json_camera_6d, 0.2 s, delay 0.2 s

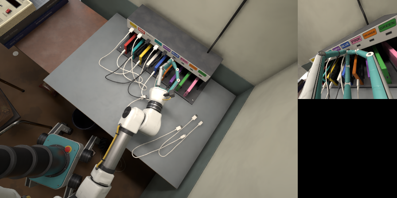R 97 -156 790, 34 -86 37, 37 49 79, 3, tips 0 -10 199, 5 3 198, -7 5 199. Base. Camera 841, 8 -31 -95
{"arm": {"position": [0.097, -0.156, 0.790], "rotation": [0.863, 0.135, -0.487, 0.371, 0.486, 0.792], "gripper": 0.003, "thumb": [0.000, -0.010, 0.199], "index": [0.005, 0.003, 0.198], "middle": [-0.007, 0.005, 0.199]}, "base": [0.000, 0.000, 0.000]}

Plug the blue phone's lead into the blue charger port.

{"arm": {"position": [0.099, -0.157, 0.792], "rotation": [0.879, 0.133, -0.459, 0.349, 0.476, 0.807], "gripper": 0.000, "thumb": [0.000, 0.001, 0.195], "index": [-0.008, -0.005, 0.192], "middle": [0.006, -0.004, 0.193]}, "base": [0.000, 0.000, 0.000]}
